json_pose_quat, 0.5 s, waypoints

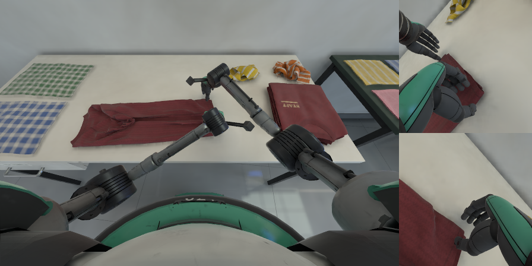R 631 -33 825, 0 0 -100, 98 20 0, 36, tips 15 21 124, 21 72 125, 4 72 125, -13 73 122, -28 75 109. L 423 -73 823, -1 1 -100, -99 15 1, 36, tips 15 -22 124, 21 -73 125, 4 -72 126, -12 -73 122, -28 -75 109. Base. Head 0 54. Camera 108 0 1322, 51 0 -86, 0 -100 0
{"right": {"position": [0.631, -0.033, 0.825], "rotation": [0.003, 0.632, 0.775, 0.000], "gripper": 0.036, "thumb": [0.015, 0.021, 0.124], "index": [0.021, 0.072, 0.125], "middle": [0.004, 0.072, 0.125], "ring": [-0.013, 0.073, 0.122], "little": [-0.028, 0.075, 0.109]}, "left": {"position": [0.423, -0.073, 0.823], "rotation": [0.000, -0.653, 0.758, 0.004], "gripper": 0.036, "thumb": [0.015, -0.022, 0.124], "index": [0.021, -0.073, 0.125], "middle": [0.004, -0.072, 0.126], "ring": [-0.012, -0.073, 0.122], "little": [-0.028, -0.075, 0.109]}, "base": [0.000, 0.000, 0.000], "head": [-0.001, 0.951]}

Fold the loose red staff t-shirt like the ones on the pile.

{"right": {"position": [0.631, -0.032, 0.800], "thumb": [0.015, 0.022, 0.124], "ring": [-0.012, 0.072, 0.121], "little": [-0.028, 0.074, 0.109]}, "left": {"position": [0.422, -0.072, 0.799], "thumb": [0.015, -0.021, 0.124], "middle": [0.004, -0.072, 0.125]}}
